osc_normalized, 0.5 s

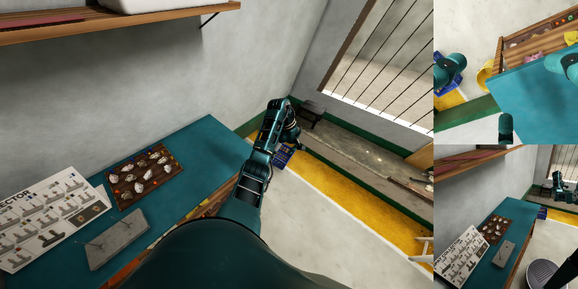R 509 -346 309, 0 0 -100, 32 95 0, 90, tips 0 -54 153, 46 27 153, -46 27 153. Base. Camera 110 -8 862, 64 -6 -77, -10 -100 0

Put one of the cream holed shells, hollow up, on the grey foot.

[0.000, 0.000, 0.000, 0.000, 0.000, 0.000, -0.23, 0.000, 0.000, 0.000, 0.000, 0.000, 0.000, 0.000, 0.000, 0.000, 0.378, 0.000, 0.004]
